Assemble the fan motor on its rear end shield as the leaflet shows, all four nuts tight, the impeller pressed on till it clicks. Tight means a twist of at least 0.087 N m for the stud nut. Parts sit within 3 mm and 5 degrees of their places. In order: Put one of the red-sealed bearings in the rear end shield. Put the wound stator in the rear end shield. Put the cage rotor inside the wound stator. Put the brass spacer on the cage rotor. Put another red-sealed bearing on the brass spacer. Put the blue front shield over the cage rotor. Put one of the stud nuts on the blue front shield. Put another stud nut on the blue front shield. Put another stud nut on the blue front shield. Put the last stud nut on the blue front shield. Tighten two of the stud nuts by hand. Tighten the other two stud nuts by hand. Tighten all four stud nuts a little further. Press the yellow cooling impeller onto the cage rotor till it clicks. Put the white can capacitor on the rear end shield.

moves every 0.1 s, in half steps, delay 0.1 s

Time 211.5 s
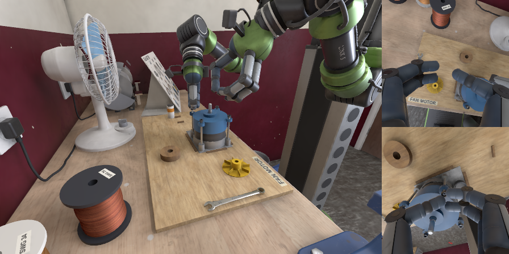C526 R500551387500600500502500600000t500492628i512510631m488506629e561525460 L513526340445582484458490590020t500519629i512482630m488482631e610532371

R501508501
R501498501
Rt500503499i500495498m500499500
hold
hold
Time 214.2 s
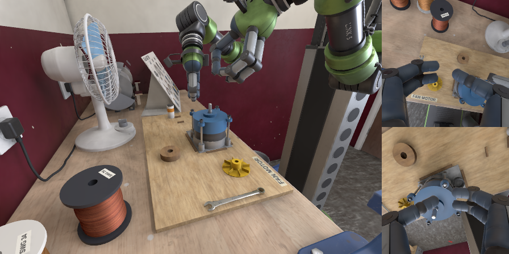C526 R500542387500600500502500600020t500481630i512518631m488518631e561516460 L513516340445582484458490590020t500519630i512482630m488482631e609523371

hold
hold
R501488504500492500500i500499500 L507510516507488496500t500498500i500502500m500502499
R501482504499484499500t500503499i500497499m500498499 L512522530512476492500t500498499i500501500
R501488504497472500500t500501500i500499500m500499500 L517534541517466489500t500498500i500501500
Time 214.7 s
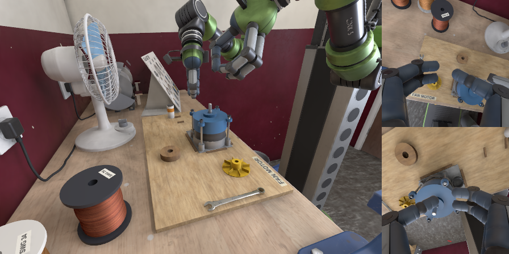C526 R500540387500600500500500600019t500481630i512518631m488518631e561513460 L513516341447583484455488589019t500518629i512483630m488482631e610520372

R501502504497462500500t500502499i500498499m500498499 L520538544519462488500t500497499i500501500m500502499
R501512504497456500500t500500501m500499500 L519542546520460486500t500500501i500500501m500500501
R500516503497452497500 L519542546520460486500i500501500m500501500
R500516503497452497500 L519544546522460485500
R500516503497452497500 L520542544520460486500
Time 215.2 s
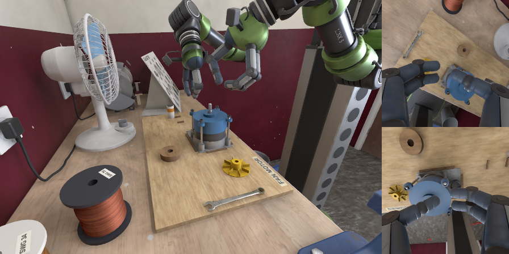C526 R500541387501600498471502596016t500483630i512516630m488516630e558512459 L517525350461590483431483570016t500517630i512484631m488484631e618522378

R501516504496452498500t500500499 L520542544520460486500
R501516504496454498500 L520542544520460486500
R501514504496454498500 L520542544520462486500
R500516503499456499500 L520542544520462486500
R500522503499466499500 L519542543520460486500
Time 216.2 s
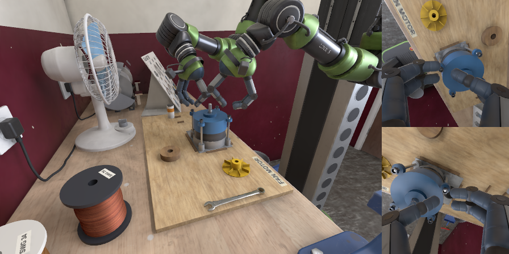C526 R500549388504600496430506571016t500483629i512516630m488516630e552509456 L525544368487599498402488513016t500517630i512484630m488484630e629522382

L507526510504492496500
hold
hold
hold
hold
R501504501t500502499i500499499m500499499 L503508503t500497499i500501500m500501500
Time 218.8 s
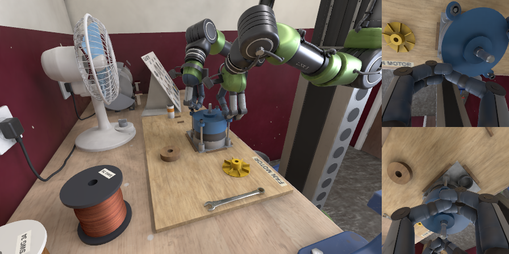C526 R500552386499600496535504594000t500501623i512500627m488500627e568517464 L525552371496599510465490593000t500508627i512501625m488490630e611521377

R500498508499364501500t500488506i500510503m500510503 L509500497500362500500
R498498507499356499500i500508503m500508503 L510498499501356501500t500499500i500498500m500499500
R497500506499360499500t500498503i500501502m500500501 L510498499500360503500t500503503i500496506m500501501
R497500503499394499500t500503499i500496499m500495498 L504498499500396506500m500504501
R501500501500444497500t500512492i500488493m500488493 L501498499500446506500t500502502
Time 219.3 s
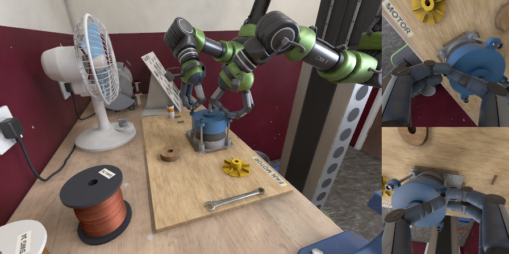C526 R500552388501600496443504582000t500492627i512508630m488508631e556512459 L526552371492600503403491524000t500511628i512498628m488489630e628522382

R503502500500512497500t500518485i500484489m500484489 L500500500500514503500m500505500
R507500499500574497500t500515487i500484489m500487491 L499498501499574501500t500498499i500501499m500502499
R510498496500616500500t500512491i500483489m500487493 L497498503499616501500t500488492i500509494m500509494
R512498492500636500500i500484490 L493498504500636503500t500480484i500515489m500515489
R510496490499644501500t500512491m500487493 L493496504501644501500t500481485i500514490m500516489
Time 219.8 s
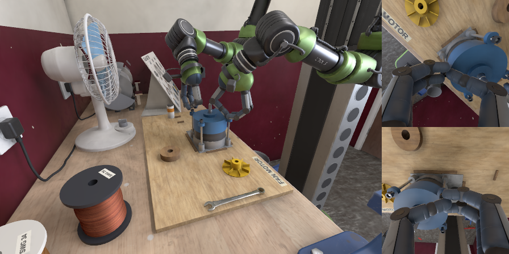C526 R499552388501600496471504596000t500500622i512504628m488501626e558513460 L526553371492600505415491552000t500509628i512500628m488492631e627522382

R509496489497644503500t500513490i500485490m500487492 L496496504501646501500t500484488m500515490
R507496490496584501500t500511493i500488492m500490494 L499494501501588501500t500492495i500503498m500508496
R506496497496490501500t500502499i500496497m500498498 L500496497501492501500t500501500i500498501m500500501
R506498503499410501500t500491505i500505501m500507503 L503496494501410501500t500502500i500496501m500498500
R504498504499368501500t500488506i500508502m500510503 L507496496500368500500t500503500i500496500m500498500
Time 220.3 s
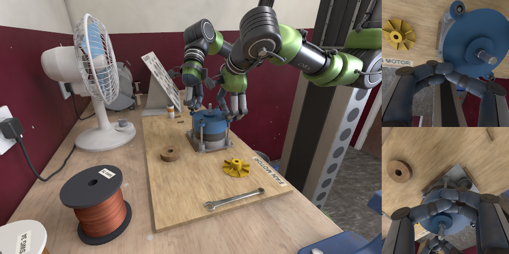C526 R500552387499600495526505596000t500500623i512502628m488501627e567517464 L525553371495600509456490589000t500509627i512502627m488492631e613521377

R503498506499358501500 L509498497501358501500t500500501
R498498504499358499500i500507503 L508498500501358501500t500499500
R496500504499382499500t500500501i500499500m500498499 L506498500501384504500t500498502i500497503m500505500
Rt500510494i500491495m500490495 L501498501498432504500t500502502
R501502501500492497500t500518486i500483490m500483490 L500498500498494504500m500505500
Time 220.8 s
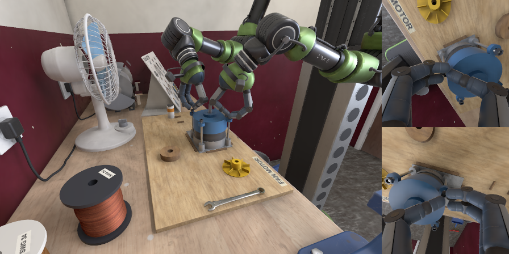C526 R500552388502600496436505576000t500492627i512509630m488509630e555511458 L526553370490600502402490515000t500510628i512498629m488491631e630522382

R506500500501558499500t500518485i500483489m500484490 L499500501499558501500t500498499i500501500m500503497
R509500495500606500500t500513489i500484489 L496500501500604500500
R503498500500500500500t500513491i500485491m500487493 L503498500500500500500t500495498i500502499m500503498
Lt500498499
Ri500486492m500487493
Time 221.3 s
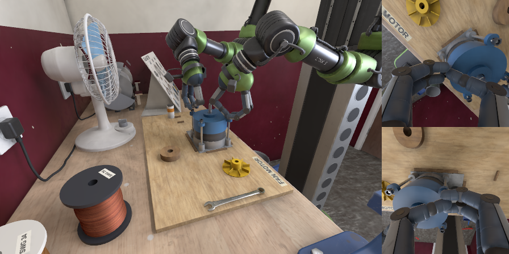C526 R500552388502600496451504587000t500501622i512502627m488501626e558513460 L526553370492600503407491534000t500510628i512498629m488492631e627522382

Rt500513489i500486491m500487492
Rt500514489i500485491m500486492
Rt500513491i500487492m500488493
Rt500511492i500488493m500490494
Rt500506498i500493497m500495498
Rt500504499i500495498m500497499 Lt500499500m500502498
R504498502500496500500t500498501i500500499m500502500 L501498501499496501500m500501500
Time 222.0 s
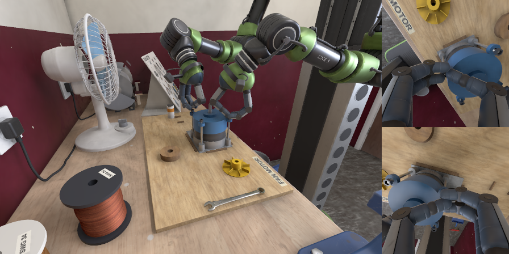C526 R499552388503600496441505581000t500501624i512501628m488500628e554510458 L526553370490599502403490522000t500510628i512498629m488492631e630522383

R506500503500492500500t500490503i500508500m500509501 L501498501499492501500t500501500i500499500m500499500
R506500503500488500500t500484504i500513501m500513501 L501498501500488503500t500503500i500497500m500497500
R503500503500486500500t500485505m500513502 L501500501500488500500t500504500i500496500m500496500
R501500501500486500500i500509502 L501500501500486500500t500505500i500494500m500494499
R501500501500488500500t500495502i500504501m500504501 L501500501500486500500t500504501i500490501m500494500
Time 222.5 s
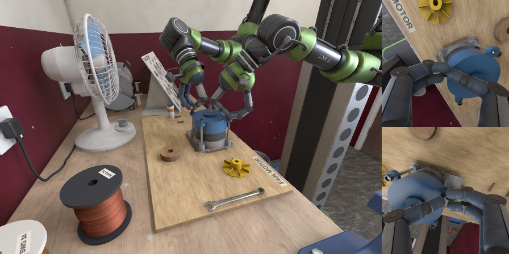C526 R500552388503600496436505577006t500488628i512512630m488511630e554510457 L526553370489599502402489516002t500512628i512496629m488490632e631522383

R501498501500488500500 L501498501500488500500i500491501m500496499
R501498501500488500500 L504498502500488500500i500493501
hold
hold
hold
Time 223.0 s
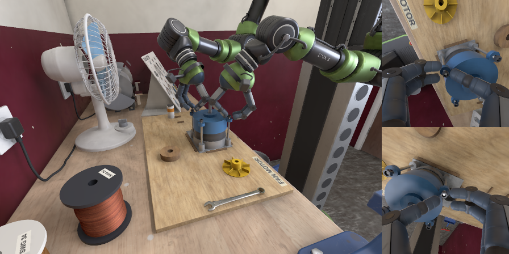C526 R500552388503600496430505571014t500483630i512515631m488515631e552509456 L526553370490599501401489507013t500516629i512486630m488485631e632522383

R501498501500508500500t500501500i500499500m500499500 Li500501500m500501500
R503498500500548500500t500503498i500498499m500498499 Lt500498499i500502499m500502499
R504498499500586500500t500509495i500493497m500493497 L500500500t500491495i500506497m500507497
R507498499499578499500t500502499i500499499m500499499 Lt500499500i500501500m500501500
R506498500497546500500t500509495i500493497m500493497 L501498501t500492495i500507497m500507497
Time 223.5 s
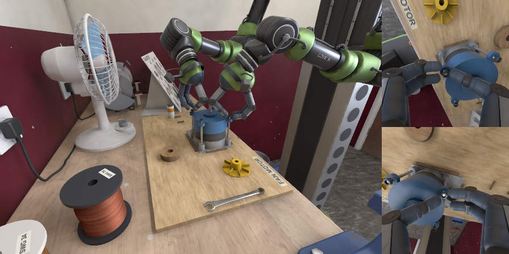C526 R500552388503600496448505585009t500487628i512513630m488513630e555511459 L526553370490599501401490507009t500513628i512487629m488487630e632522383

R503498500t500499503i500499502m500500502 Lt500501503i500501502m500501502
Rt500505498i500495499m500495499 Lt500494497i500504498m500505498
Rt500496503i500502502m500502502 Lt500488492i500509495m500510495
Rt500501503i500498501m500498501 Lt500488492i500509495
R501500501500500500500t500501503i500497502m500497502 L501498501500502500500t500487491i500508496m500512493
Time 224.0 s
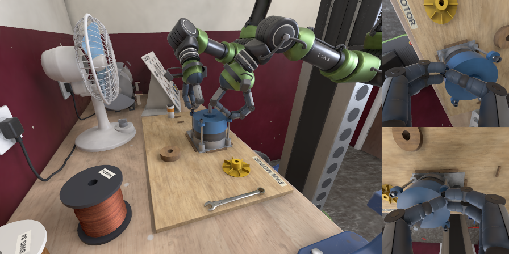C526 R500552387502600495466506594000t500492626i512508629m488508629e559513461 L526553370489599501401489507000t500509627i512493627m488490629e632522383

R501502501500508500500m500496501 L501498501500512500500t500486490i500505498m500513492
R503504500501534501500t500499501i500500501m500499500 L500500503500552500500t500485489i500505498m500515492
R503506500503562500500t500508495i500493496m500493496 L499500501500594500500t500482485i500507496m500518489
R504504499500584500500t500516488i500487491m500487491 L497500503500626500500t500480483i500508495m500519488
R503504497500594500500t500521482i500482487m500482487 L496500504500640500500
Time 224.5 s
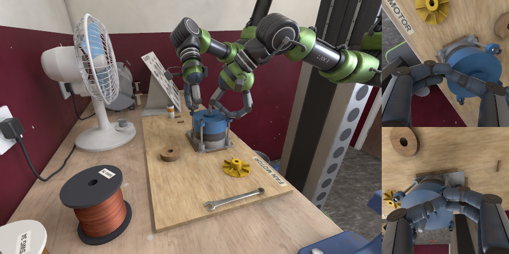C526 R500552387501600495482505598000t500494627i512505630m488505630e561514462 L526553370491600503405490531000t500508627i512500625m488490630e629522382

R504500496499598501500t500518485i500484490 L497500506501646501500i500508495m500520488
R503498494499588501500t500515488i500486491 L497498506501638501500t500483487i500506496m500517490
R504498499499524501500t500509493i500491495m500491494 L500500503503560503500t500493496i500502499m500507497
R503498503500444500500t500498501i500501500m500501500 L504500499501466501500t500501500i500499500m500500501
R501498507500386500500t500489505i500509503m500508503 L507500496501392501500i500498500m500499500
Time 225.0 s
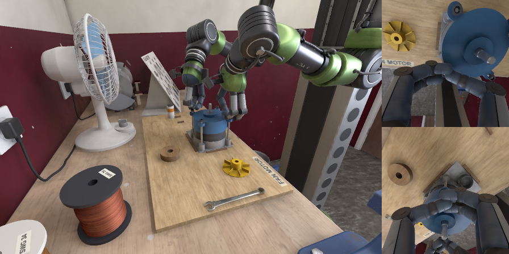C526 R500552386498600495540505591000t500501623i512500627m488501627e568517465 L525553371497600509468490594000t500508627i512501625m488489630e612521377

R500498508499360501500t500488506i500510504m500509503 L509500497500362500500
R497498508497354500500 L510500499501356501500m500499500
R497498506499358499500t500498504i500500502m500499501 L510498499500358503500t500503503i500496505m500502501
R497500503497396497500t500504499i500496499m500495498 L506498500500398506500m500504501
R500502500499448496500t500513491i500488493m500488493 L501498499500450506500
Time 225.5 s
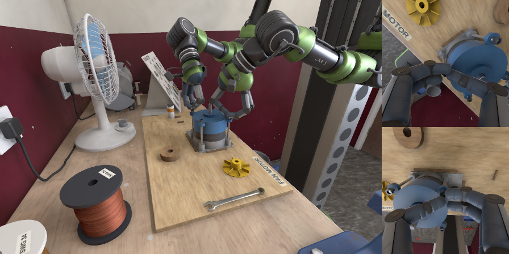C526 R500552388501600496450504586000t500492627i512508630m488509630e556512459 L526553371492600503406491532000t500510627i512499626m488489630e628522382

R503504500500518497500t500519483i500482487m500484488 L500498500500520503500m500505500
R507502499500578500500m500486490 L499498501500578500500t500498499i500501500m500502499
R511500495500618500500t500513490i500482489m500486492 L494498503500618500500t500496498i500502499m500503498
R512498492500638500500 L493498504500638503500t500495497i500503499m500503498
R510496490499644501500 L493498504501646501500t500496498
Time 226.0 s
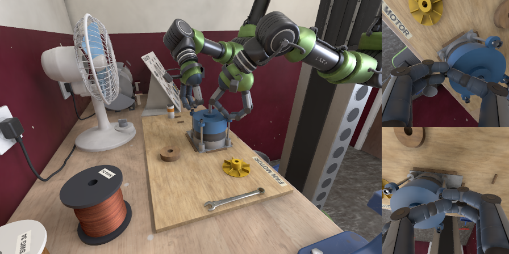C526 R499553388502600496463504593000t500501622i512504628m488501626e558513460 L526553371492600504411491545000t500511629i512497630m488492631e627522382

R509496489497642503500t500513490i500484490m500487492 L496496504501646501500t500499500m500502499
R507496490496576501500t500510493i500488492m500490494 L497496500503578500500i500499500m500501499
R507496496496482501500t500500501i500498497m500499499 L500498497503484500500t500501501m500500499
R504496502499404501500t500490505i500507501m500508503 L504500496501404501500t500503500i500497500m500498499
R504498504499366501500t500487507i500509502m500510504 L509498497501366501500t500503500
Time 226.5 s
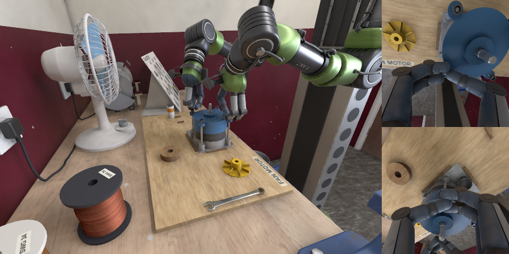C526 R500552387499600496532504595000t500501623i512502628m488501627e567517464 L525553371496600509462490592000t500509628i512498629m488491631e613521377

R504498504499356499500t500489506 L510498499500358503500m500499500
R501498504499358499500t500491505 L511498500500360503500
R500500503497386497500t500500501i500497499m500497499 L507496502498390504500t500501501i500500501m500505500
Rt500510494i500489494m500489494 Lt500501501
R501502501499498499500t500518486i500483489m500483489 L499498501500500503500m500505500
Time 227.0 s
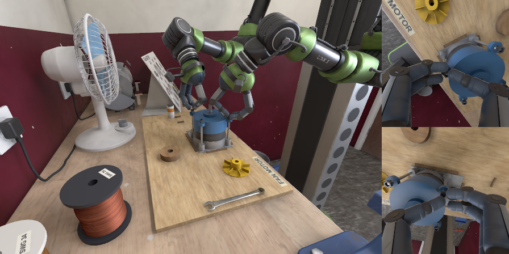C526 R500552388502600496439504579001t500492627i512510630m488510630e554510457 L527553370491600502402491519003t500513628i512495630m488490630e630522382

R504502499500564500500t500518484i500481488m500484489 L496500501499564501500t500496498i500502499m500503498
R509500495500610500500t500514489i500482489m500486492 L496500501500610500500t500487491i500509494m500510493
R512498492500634500500t500512491 L494498503499634501500t500480483i500515488m500516488
R510496490500642500500 L494496503501644501500t500482485i500515489m500517487
R509496489499646501500t500513491i500484491m500487493 L494496503501648501500t500482486i500512492m500518487
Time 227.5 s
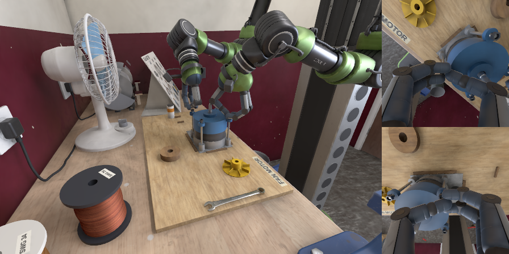C526 R499553388501600496477504597000t500501622i512503628m488501626e560514461 L526553371493600505418491557000t500508625i512501627m488493630e624522381

R507496490497602503500t500512492i500486492m500489494 L496494498503606503500t500490494i500505497m500510494
R506496494497510503500t500504498i500494497m500497498 L497494494503514503500t500500501i500499501m500501500
R506498500497424500500t500493504i500504501m500506502 L500496492501426501500t500502501i500497501m500498500
R504498502497374500500t500488506i500508502m500510503 L503496492501374501500t500501500i500497500
R504498502497358500500i500508502m500509503 L504498493501360501500t500498499
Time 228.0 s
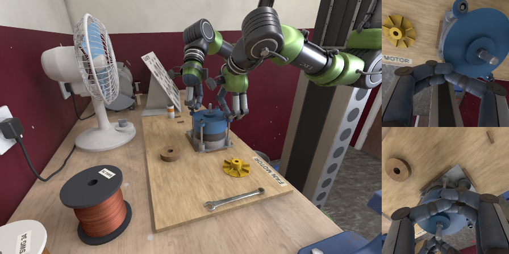C526 R500552387499600496521504598000t500500624i512502629m488502628e566516464 L525553372495600508451491587000t500508626i512501627m488493631e616522378

R503498503497356500500i500507502 L507498496501360501500
R500500503499374499500t500496503i500499500m500500501 L507496499500378503500t500503503i500497504
R499500501499420499500t500508496i500491495m500491495 L506496500498422504500t500494497i500504500m500509495
R501502501500478497500t500516489i500483490m500484490 L503498500498480504500t500486490i500511494m500516490
R503502500500546497500t500519484i500481487m500482488 L499498501499546501500t500487490i500510493m500515491
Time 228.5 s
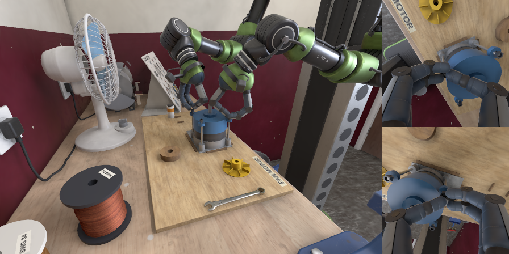C526 R500552388503600496434505575000t500494626i512509630m488508630e553510457 L526553370490600501401490513000t500509627i512499629m488491631e631522382

R507500496500598500500t500514488m500486491 L497498503500598500500t500487490i500508494
R510498493500628500500t500513490i500483489m500486492 L496498504500628500500
R512496492499642501500 L496498504501642501500t500486490i500508495m500517490
R510496490499646501500t500513490 L497498506501646501500
R507496490497624503500i500485491 L497496506503624500500t500489493i500506496m500513493
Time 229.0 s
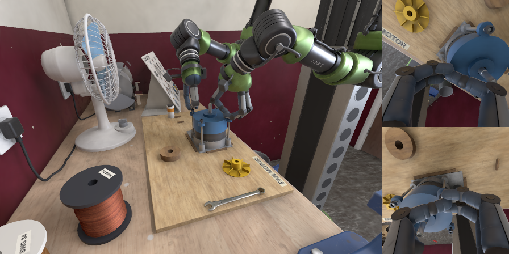C526 R499553388501600496492504600000t500501623i512503627m488501626e562515462 L525553371493600506429491570000t500508626i512503626m488491630e621522380

R506496494497538503500t500505495i500492495m500495496 L500496500503538500500t500497498i500501499m500504498
R506496500496448501500t500492503i500504501m500507502 L503498497500446500500t500501500i500499500m500499500
R506496503497384500500t500484506i500512503m500514504 L507498496500382500500t500502500i500497500m500498500
R504496504497360500500t500484507i500513503m500514504 L509498497500360500500t500503500i500497500m500496500
R504496504497356500500i500512503 L510498499500358503500t500505500i500495500m500495500
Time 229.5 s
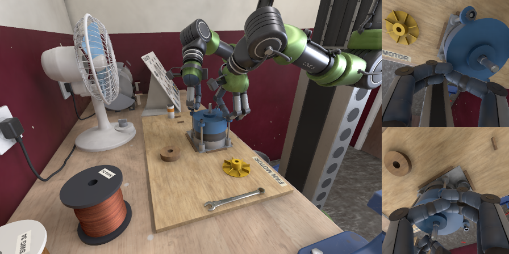C526 R500553387500600496507504600000t500496624i512505628m488505628e564516464 L525553371495600508440491580000t500509626i512501627m488490631e618522379

R498500504497364500500t500490505i500506501 L508498500498364504500t500505502i500487502
R497502503499402499500t500492504i500502500 L503496500498402504500i500487503
Rt500498501 Lt500502503i500489503
R500496500500482497500
Rt500502499 Lt500501501i500497501
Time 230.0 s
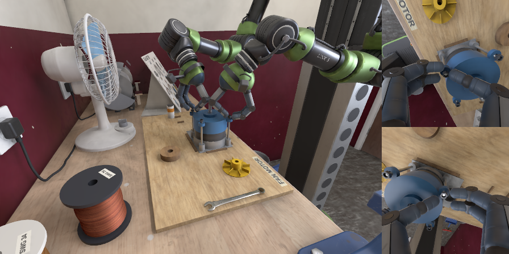C526 R500552388503600496430505572016t500482630i512516631m488515631e553509456 L526553370490600501401490509011t500515628i512488630m488485631e631522382

L503498503499498501500
hold
hold
hold
hold
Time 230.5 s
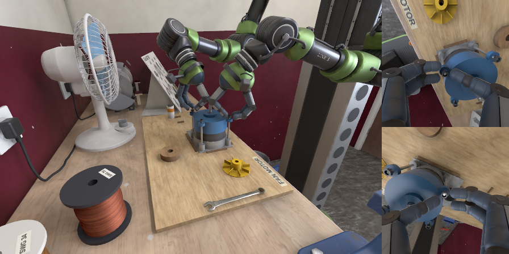C526 R500552388504600496429505570014t500484629i512516631m488515631e552509456 L526553370489599500401489507013t500516629i512486630m488485631e632522382

L501500501
hold
L503500503
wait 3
R503498500500536500500t500501500i500499500m500499500
R504498499500574500500t500505497i500496498m500496498
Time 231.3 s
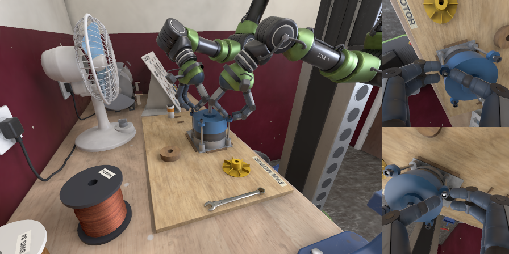C526 R500552388504600496430505571014t500484629i512516631m488515631e552509456 L526553370489599500401489507013t500516629i512486630m488485631e632522382

R507498499500602500500t500502499i500499499m500498499
R507498499499604501500t500506497i500496498m500495498
R504496499499574501500t500499501i500501501m500501501
R504498499499540501500t500503498i500497499m500497499
R501498499t500500502i500499501m500499501
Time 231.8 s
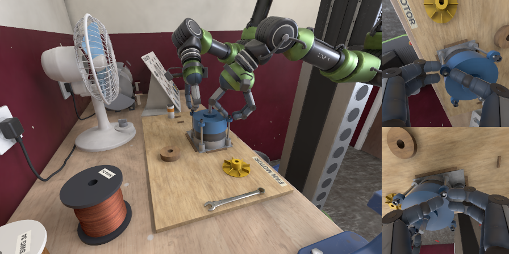C526 R500552387501600495486505599007t500488628i512513629m488512630e561514462 L526553371489599500401489507013t500516629i512486630m488485631e632522383

Rt500501500i500499500m500498500
Rt500506497i500496498m500495498
Rt500501500i500499500m500499500
Rt500504498i500496499m500496499
Rt500496503i500497502m500498502
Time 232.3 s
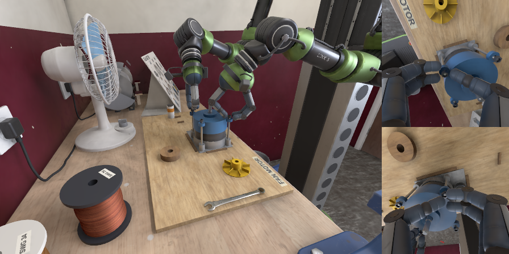C526 R500552387501600495489505599001t500491627i512510629m488508629e562515462 L526553370489599500401489507013t500516629i512486630m488485631e632522382

Rm500497502
Ri500497502m500497502
Rt500500501i500501501m500499500
Rt500505498i500498499m500497498
Rt500510494i500495497m500494495
Rt500513491i500492495m500491494
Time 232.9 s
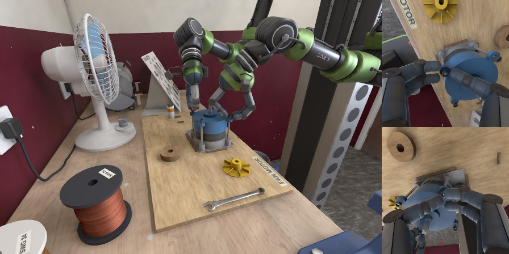C526 R500552387501600495489505599000t500489629i512506629m488505630e562515463 L526553371489599500401489507013t500516629i512486630m488485631e632522382

hold
Rt500510493i500494497m500494497
Rt500510494
Ri500496499
hold
Ri500495498m500494497
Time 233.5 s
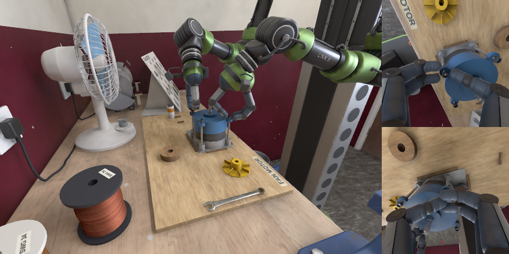C526 R500552386501600495489505599000t500494627i512501627m488500627e562515462 L526553370489599500401489507013t500516629i512486630m488485631e632522382

R501500507500508500500
R501500507500522500500t500510493
R501500504500536500500t500511493
R501500504500544500500
R501500504500548500500
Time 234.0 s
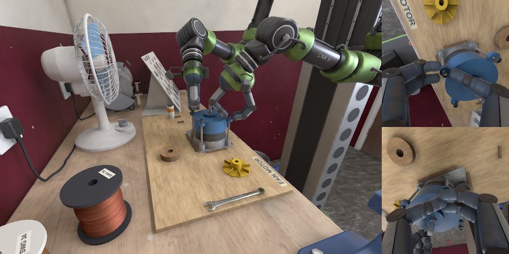C526 R500552386500600495502505600000t500494627i512500627m488499628e563515463 L526553370489599500401489507013t500516629i512486630m488485631e632522382

R501500504499548501500m500494497
R500500506499544501500
R500500506499536501500
R500500506500524500500t500511493i500495497
R500500506500514500500
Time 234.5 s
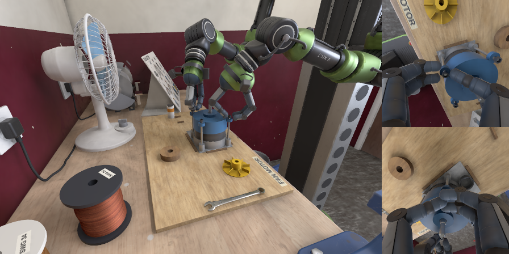C526 R500552386498600495533506594000t500494627i512500628m488499628e567517464 L526553370489599500401489507013t500516629i512486630m488485631e632522382

hold
hold
hold
R501498504500500500500
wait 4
Rt500508495i500497499m500497498
R500500508t500500499i500505501m500505500
Rt500494502i500511503m500511502
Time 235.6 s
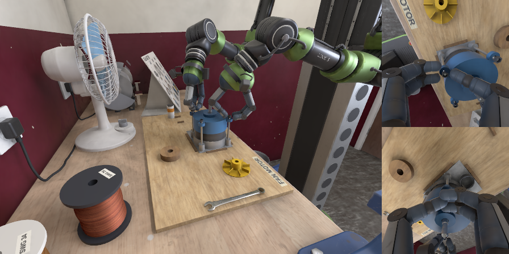C526 R500552385498600495536506593000t500494627i512500628m488499628e568517464 L526553370489599500401489507013t500516629i512486630m488485631e632522383

Rt500492502i500511502m500511502
Rt500492502
Rt500496501i500506502
Rt500499500i500505502
Rt500498500i500504501m500503500
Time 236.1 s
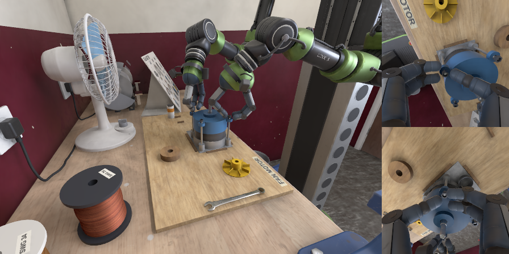C526 R500552386498600495536505593008t500486630i512511630m488511631e568517465 L526553371489599500401489507013t500516629i512486630m488485631e632522382

Rm500504500
Rm500503500
hold
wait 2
R503500503501476501500t500501499i500499499m500499499
R504500504501452501500t500506497i500495498m500496498
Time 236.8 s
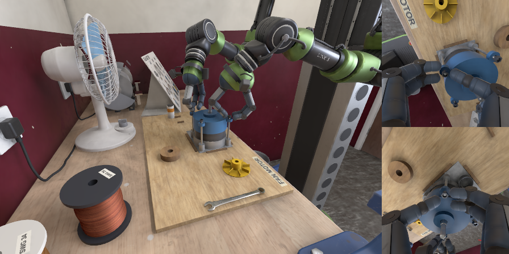C526 R500552386498600495536506593014t500484630i512515631m488515631e568517465 L526553371489599500401489507013t500516629i512486630m488485631e632522383

R503500506500434500500t500503499i500498499m500498499
R503498506499434499500t500507497i500495498m500495498
R501498504499452499500t500498502i500501501m500501501
Rt500498502i500500501m500501501
hold
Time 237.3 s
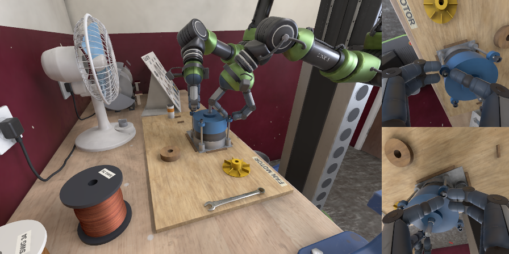C526 R501552387500600495498505600004t500490627i512511629m488511629e564516463 L526553370489599500401489507013t500516629i512486630m488485631e632522382

R501498501500498500500
hold
R501500501
Rt500502499i500499499m500499500
Rt500507496i500495498m500495498
Rt500503498i500498499m500499499
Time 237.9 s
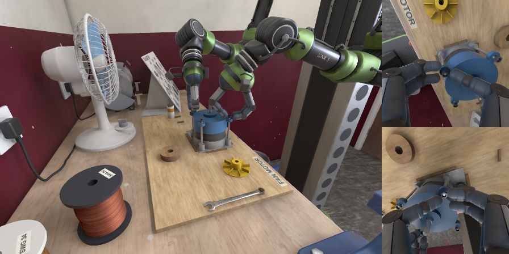C526 R500552387500600495494505600008t500487629i512512630m488512630e563515463 L526553370489599500401489507013t500516629i512486630m488485631e632522382

Rt500507495i500494497m500495497
Rt500505497i500495498m500496498
hold
Rt500506497m500497499
Ri500494498m500498500
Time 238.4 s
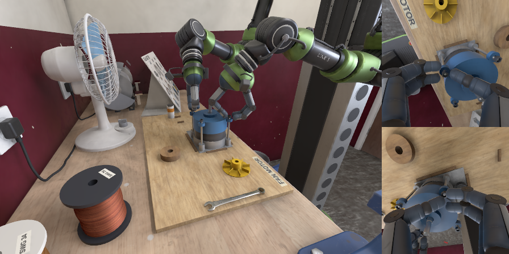C526 R500552387500600495494505600000t500491627i512510630m488506627e563515463 L526553370489599500401489507013t500516629i512486630m488485631e632522382

Rt500507496i500493497m500498500
Rt500508496m500498500
Rt500509495i500491496m500497499
hold
Rt500510494i500490495m500497499
Ri500489494
R501500504500502500500t500511493i500488494
R503500503500516500500m500498499
